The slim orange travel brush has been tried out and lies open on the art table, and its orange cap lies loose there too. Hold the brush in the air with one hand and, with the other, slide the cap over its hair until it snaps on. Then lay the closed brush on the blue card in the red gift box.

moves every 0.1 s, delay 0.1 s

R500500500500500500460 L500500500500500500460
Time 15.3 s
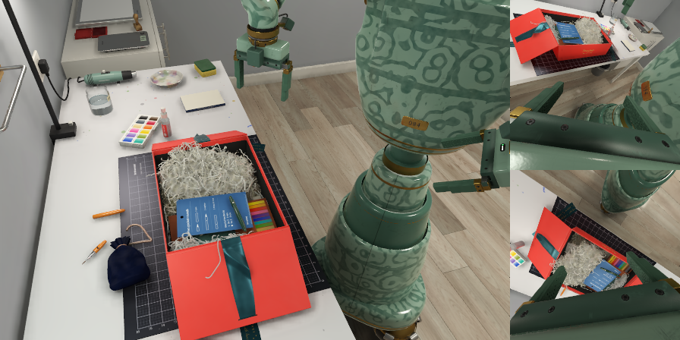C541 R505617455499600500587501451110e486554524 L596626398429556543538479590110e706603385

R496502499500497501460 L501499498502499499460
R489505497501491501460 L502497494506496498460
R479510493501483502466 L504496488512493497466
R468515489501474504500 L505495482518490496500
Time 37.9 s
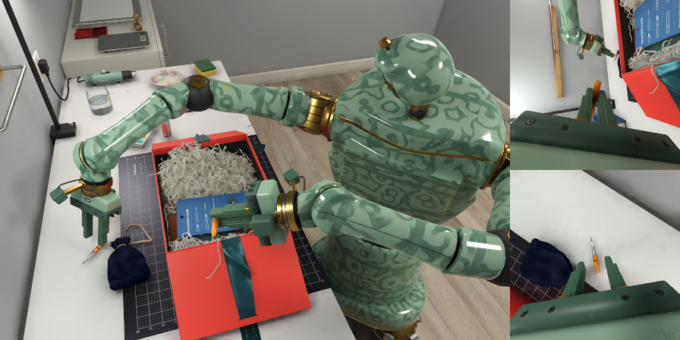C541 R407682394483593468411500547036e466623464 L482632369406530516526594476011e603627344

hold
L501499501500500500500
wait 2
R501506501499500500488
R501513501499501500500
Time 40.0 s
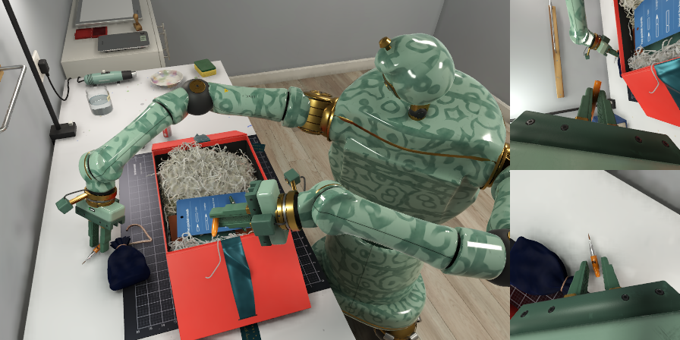C541 R407690394483593468412500548024e465626464 L482632369406530516526593476011e604627344

R500500500
R500501500
R501501500
hold
hold
R501501501500500500476
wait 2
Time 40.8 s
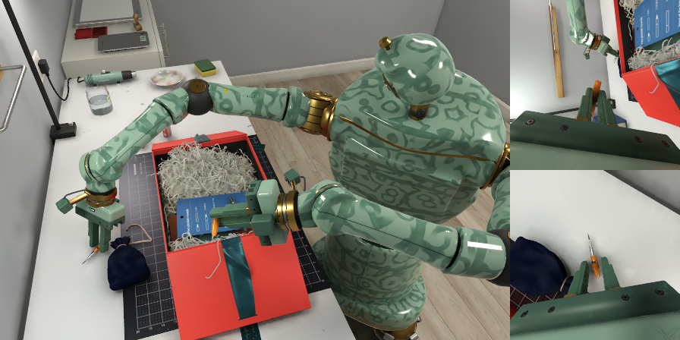C541 R407690394482593468412500548023e465626464 L482632369406530516526594476011e604627344

R501500500
hold
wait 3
R501495500
R503486500500499499500
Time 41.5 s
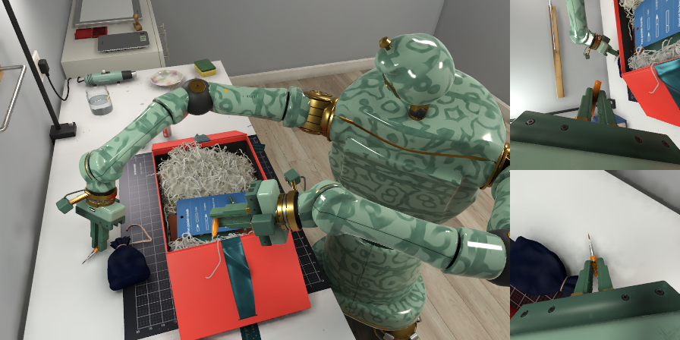C541 R407690394482593468412500548010e465626464 L482632369406530516526593476011e604627344

R506472499
R509459499499498499500
R513451498499498498500
R515449498500498497500
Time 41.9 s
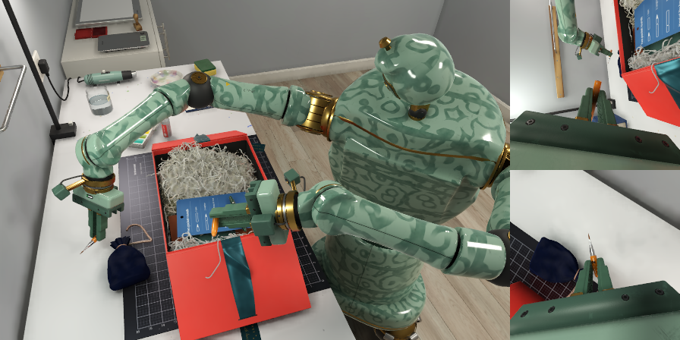C541 R410676394484593466411502546010e466622466 L482632369406530516526594476011e604627344

R522453496500497497500
R532459494499496497500
R542469492499496496500
R549478491499496495500
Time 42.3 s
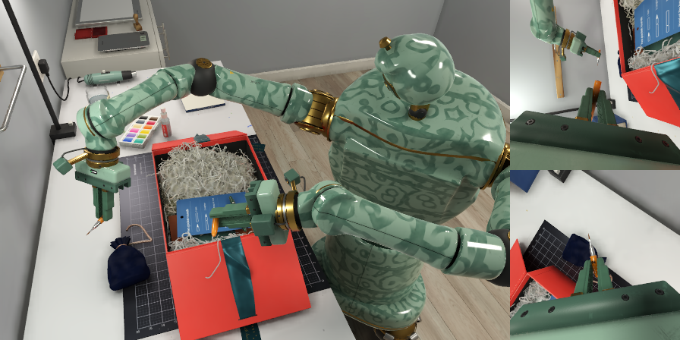C541 R421658391489593465409506542010e468614469 L482632369406530516526594476011e604627344

R552485491499496495500
R553488491498496495500
R553489490498496496500
R554489490499496496500
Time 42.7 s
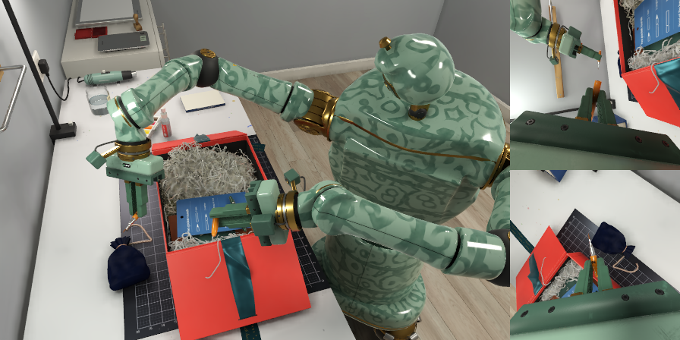C541 R443651387497593462408512537010e469611475 L482632369406530516526594476011e604627344

R554490490499495495500 L501499498500500499500
R554489490498495495500 L503500493501501498500
R554489491498496495500 L505501488503503497500
R554489491499496495500 L508502481504505495500
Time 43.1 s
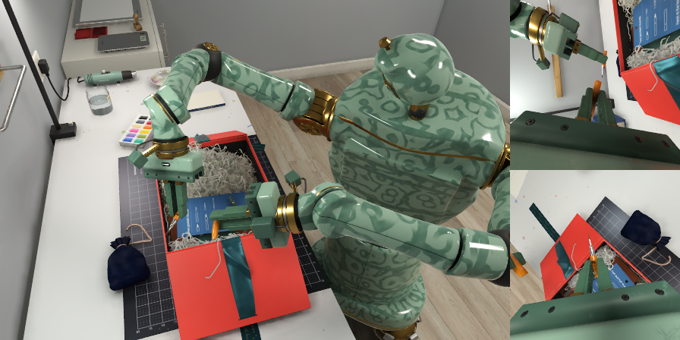C541 R465646382504592460406518530010e471607476 L483632367407532517528593477011e604627344

R553489490499496496500e504490492 L510502476505506493500
R549490491499496496500 L511502473506506492500
R539492493499497496500 L511503471507507491500
R527494496499498497500 L512503471508508490500
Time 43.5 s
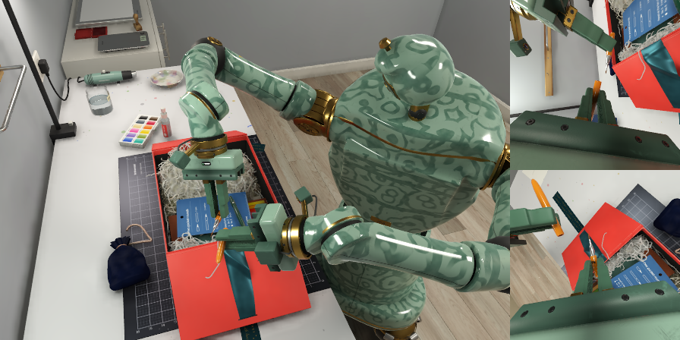C541 R486642378512591459406523525010e473603473 L487634355413540528536591482011e605630342

R515497498 L508506479508508490500
R506498499 L502510490506507491500
R503499500 L497511503504505494500
R502499500 L493509514502502497500
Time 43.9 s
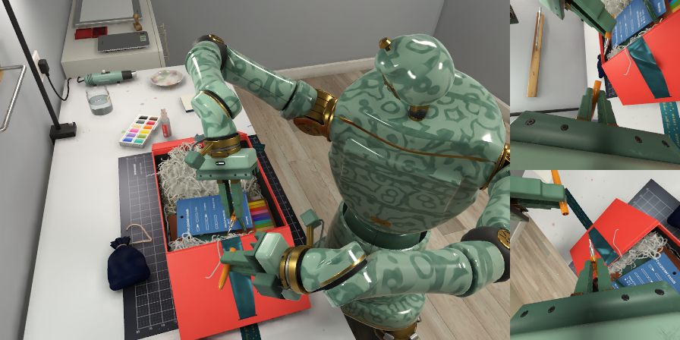C541 R492641377514590459406525524010e474600471 L489637348423547542547588487011e599629347

R502499500 L492508517501501498500
R502499500 L493506514
R502499500 L496503509
R502499500500499500500 L499501505
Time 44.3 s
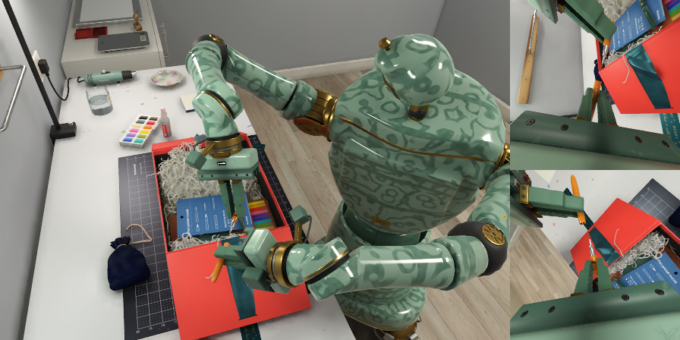C541 R493641377514590459406525524010e474600471 L486640354425549544549587488011e595630350

hold
hold
hold
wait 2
L501500503502499500500
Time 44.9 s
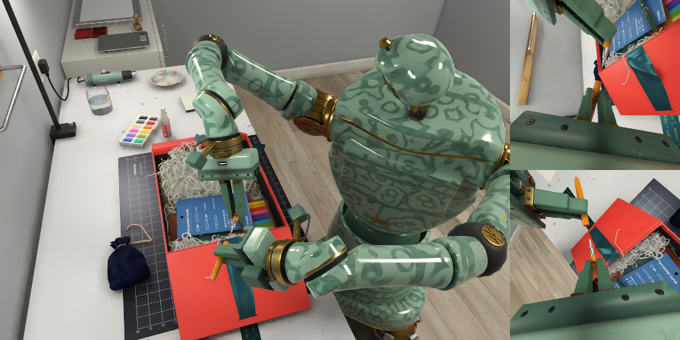C541 R493641377514590459406525523010e474600471 L486641355425549544549587488011e595630350

L503501506503499499500
L503501508
R500499501 L503500509501500500500
L503499511
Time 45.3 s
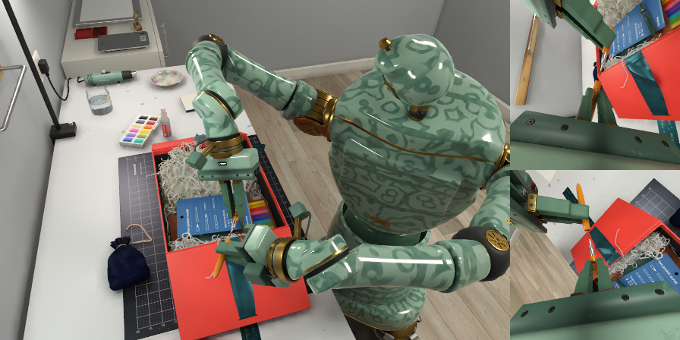C541 R493641377514590459406525523010e474600471 L487641357425548545549586491011e597631349

L503499512
L504499512
L504499512
L503499511
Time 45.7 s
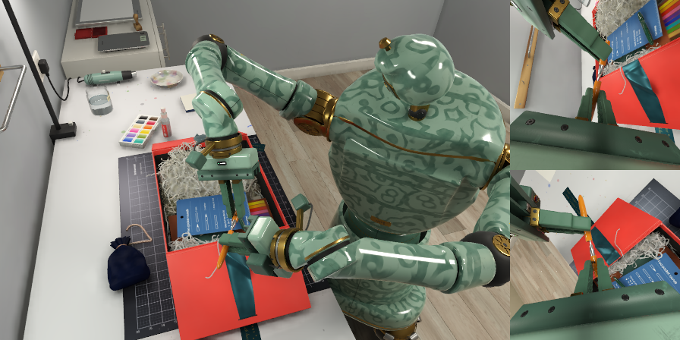C541 R493641377514590459406526523010e474600471 L488641362425548545549587491011e599632347

L502499509
L502499506
L502499505
L501499504
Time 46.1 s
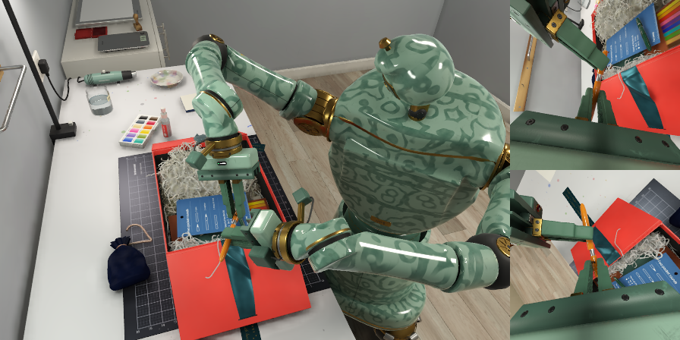C541 R493641377515590459406526523010e474600471 L489641365424548545549587491011e600632346

L501499504
hold
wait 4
L500499503
L499499502
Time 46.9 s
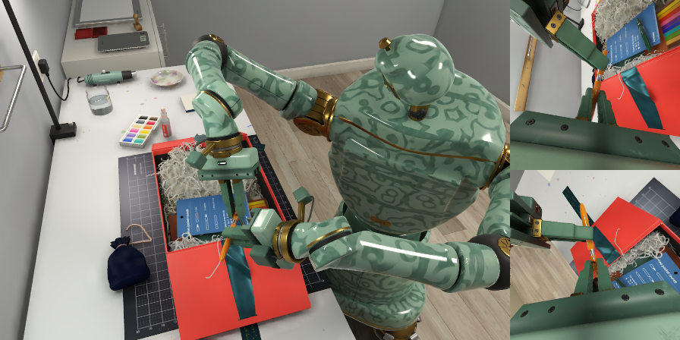C541 R493641377515590460406525523010e474600471 L489641365424548545549587491011e601632345

hold
hold
hold
R501499500499500500500 L499499502
hold
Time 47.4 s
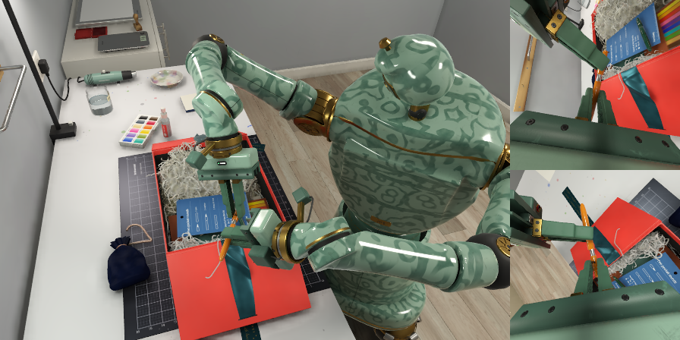C541 R493641377514590459406525523010e474600471 L489641365424548545549587491011e600632346

hold
L500499501
L501499501
hold
hold
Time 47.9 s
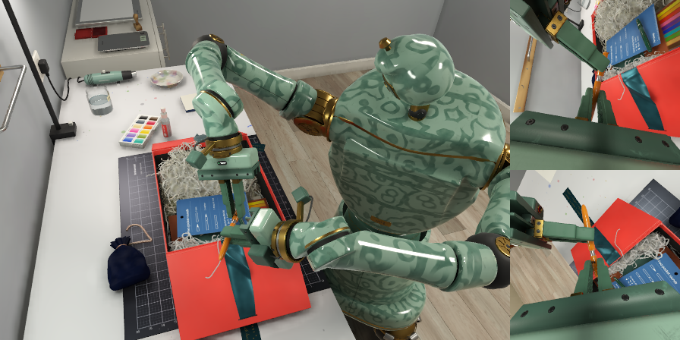C541 R493641377514590459406526523010e474600471 L488641366425548545549587491011e600632346

L501500503
L501499506
L502499507
L502499507
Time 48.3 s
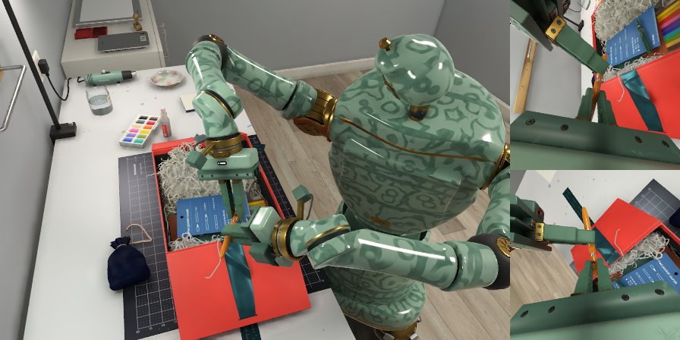C541 R493641377514590459406526523010e474600471 L489641367425548545549587491011e600632346

L502499507
L502499508
L502499510
L502499511
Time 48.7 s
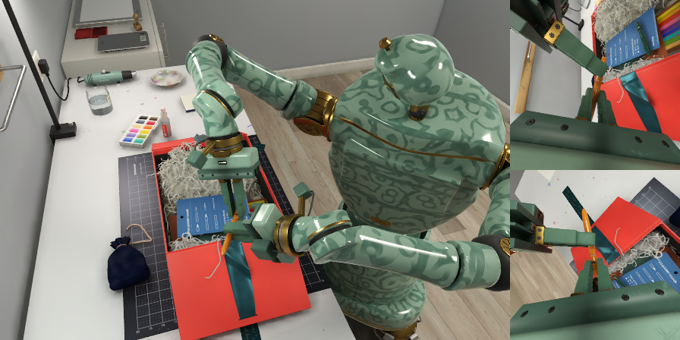C541 R493641378515590459406525523010e474600471 L489641368424548544549587491011e601632345

L501499510
L501499510
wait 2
L500499505
L499499501
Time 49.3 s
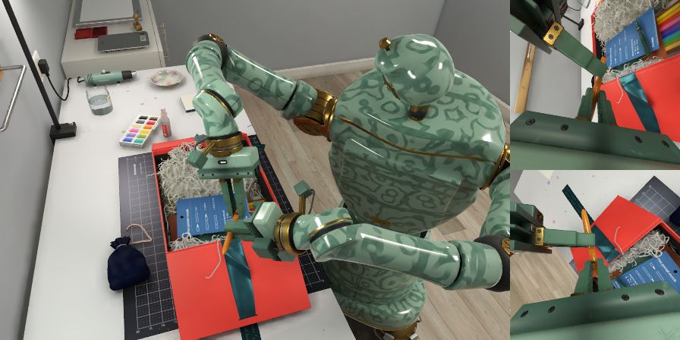C541 R493641378515590460406526523010e474600471 L490641369424548543549587491011e602632344

L498500499
L499500498
L500499498
R501499500 L500499499
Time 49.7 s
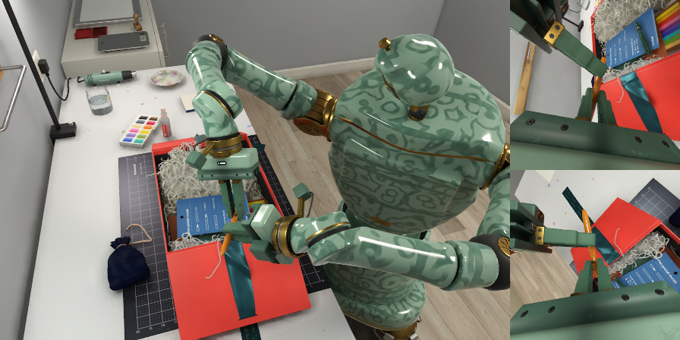C541 R493641377514590459406526523010e474600471 L489641368425548545549587491011e601632345

hold
hold
L500499500500499500515
hold
hold
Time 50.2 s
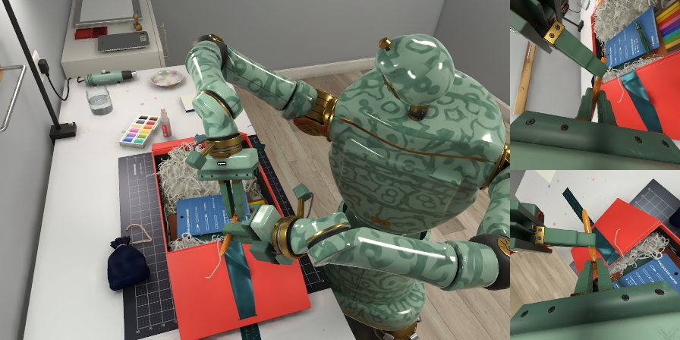C541 R493641377514590459406526523010e474600471 L489641368424548545549587491018e601632345

hold
L504497498
L512492494
L521488489
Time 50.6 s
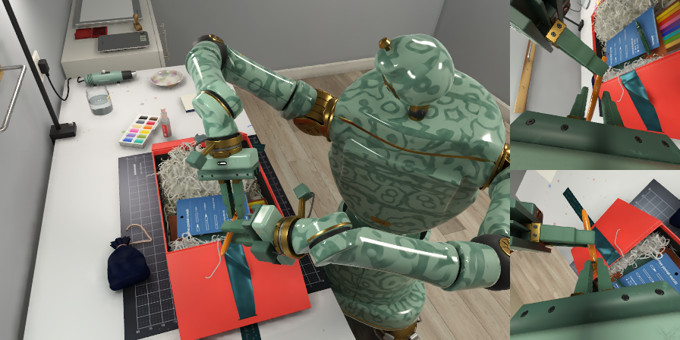C541 R493641377514590459406526523010e474600471 L490640367424548545549587491026e601632345

L528488487
R499502504501504501500 L535490485
R497507509502510501500 L541492484
R494512516504519502500 L544494484501501500540
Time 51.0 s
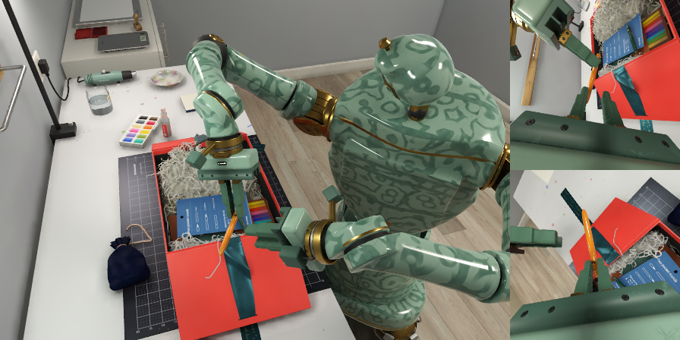C541 R492642378512590459407525527010e474600472 L503636360424548544549587491026e612631338

R490518524506527504500 L543496485501501499540
R488522529507532505500 L536497488500501499540
R488523531508534505500 L524498493500500500512
R488522531508535505500 L513499496500500500500
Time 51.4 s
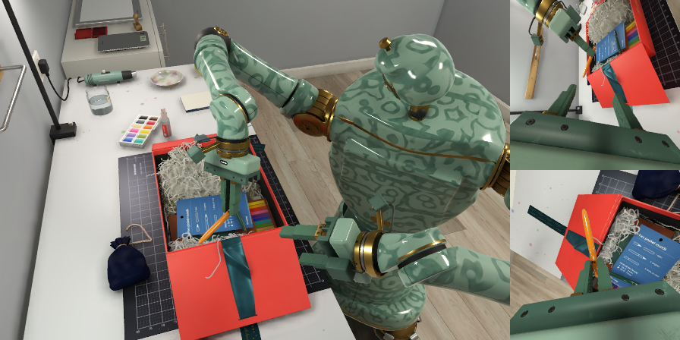C541 R488650388491594466425517564010e476598478 L519634354424547545549587491070e628632332

R489521530508535505500e512481499 L506499498
R489522530508534505500 L503499500
R490523528507531505500
R492526526504527505500
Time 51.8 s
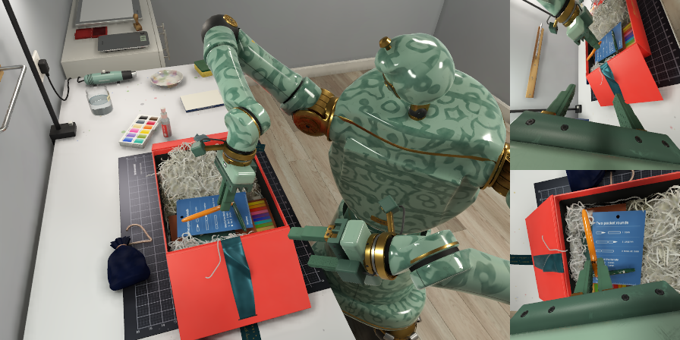C541 R483660401472595486466504594010e481591478 L522634353424547545549587491070e632632331

R493531524502523506500
R494528519500517506500
R497517511500510504500
R499507505500505501500
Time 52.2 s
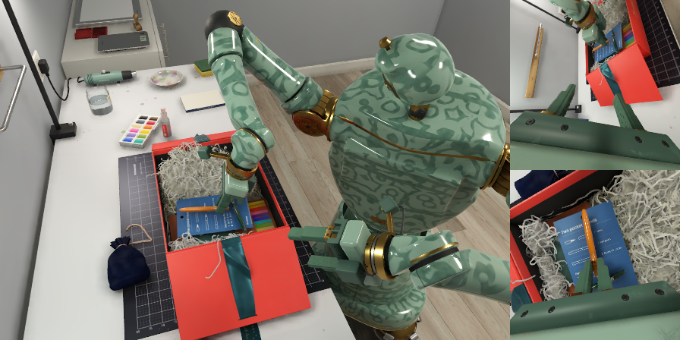C541 R480672410462592498495500600010e484587473 L522634353424548545549587492070e632632331

hold
hold
hold
R501500500e498503499
R500503500500500501500e495506497
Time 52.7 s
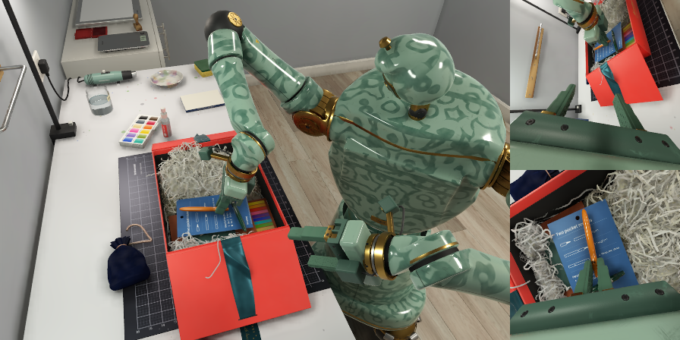C541 R480673411462592499498500600010e484586472 L522634353424548545549587491070e631632331

R500504500501500501500e493507497
R500504500e493508498
R500504500e495507499
R500499500e501498500
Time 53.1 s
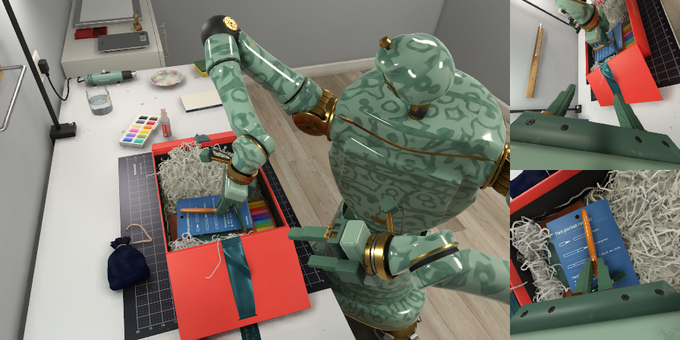C541 R480675410461592500498499600010e482589471 L522634353424547545549587491070e632632331

hold
hold
hold
hold
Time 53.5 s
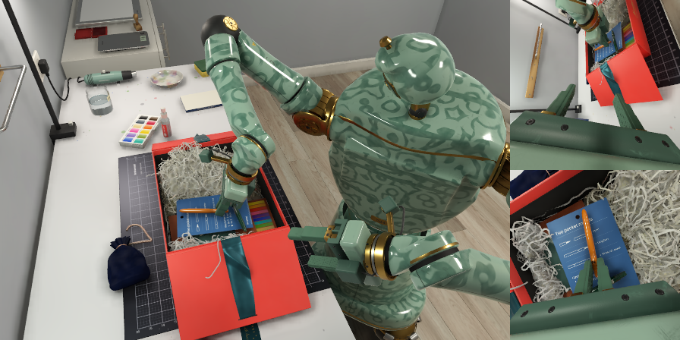C541 R480675410461592500498500600010e482589471 L522634353424548545549587492070e632632331

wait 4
R500499501500500500516
hold
hold
R501499500
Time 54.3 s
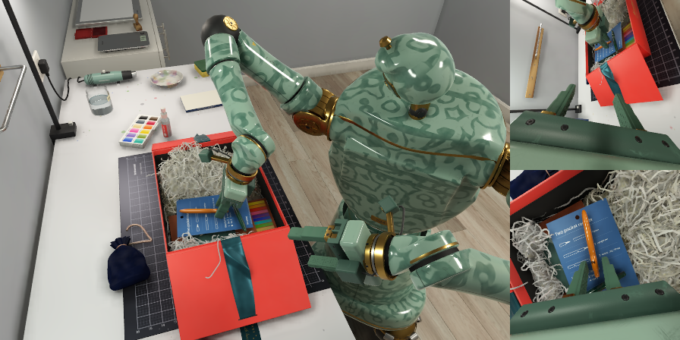C541 R480674410461592500498499600026e482589471 L522634353424548545549587491070e632632331

hold
hold
R500495501
R500486501
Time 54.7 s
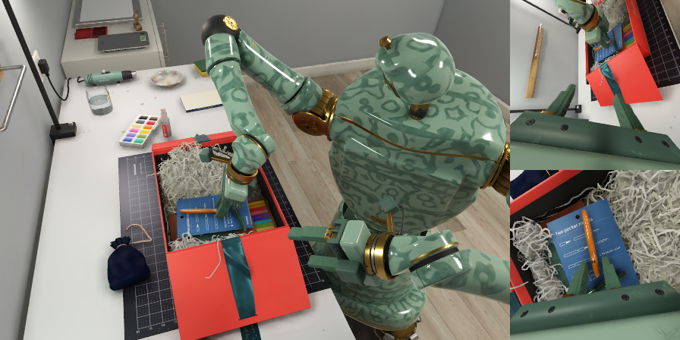C541 R480674410461592500498499600026e482588471 L522634353424548545549587491070e632632331

R502475502
R505465504
R510459509500500500540
R514459514500500500540e518489525
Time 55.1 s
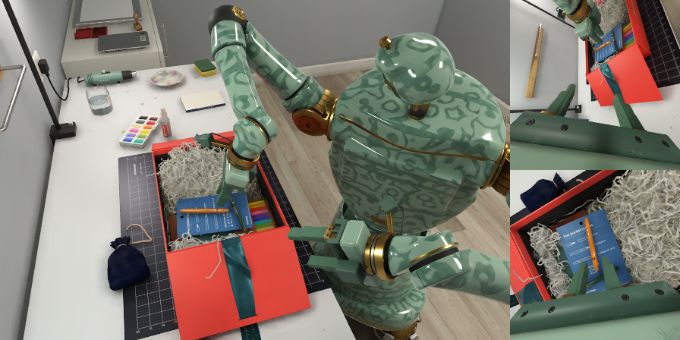C541 R481662411461592500498500600030e486585476 L522634353424547545549587492070e632632331

R517462516500500500534e512496525
R517465516e511497522
R513472513
R509481509
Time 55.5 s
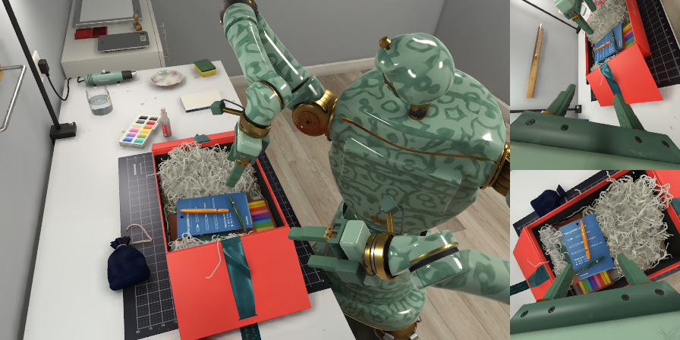C541 R488646418461592499498500600080e492582487 L522634353424547545549587491070e632632331

R505490505
R502495503
hold
hold
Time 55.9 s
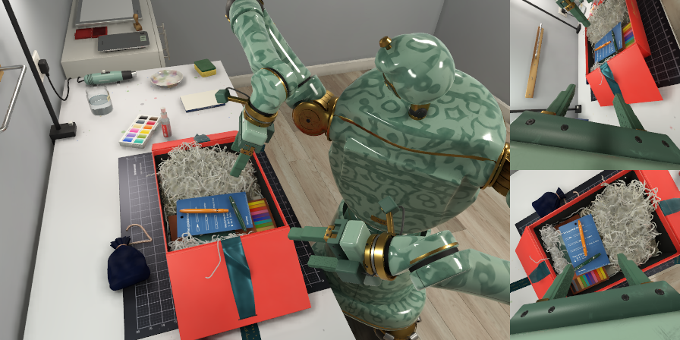C541 R490642420461592499498500600080e496580490 L522634353424547545549587492070e632632331

R500499500
hold
hold
hold
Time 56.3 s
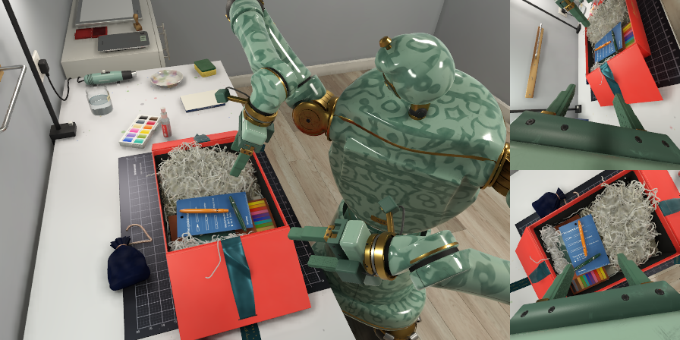C541 R490642420461592500498500600080e496580490 L522634353424548545549587491070e632632331

hold
hold
hold
hold
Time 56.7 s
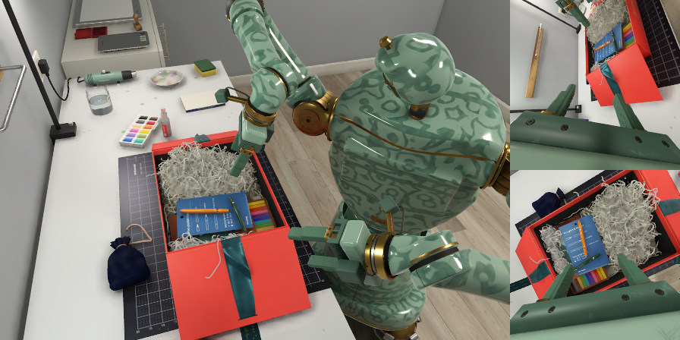C541 R490642420461592500498500600080e496580490 L522634353424548545549587491070e632632331

done
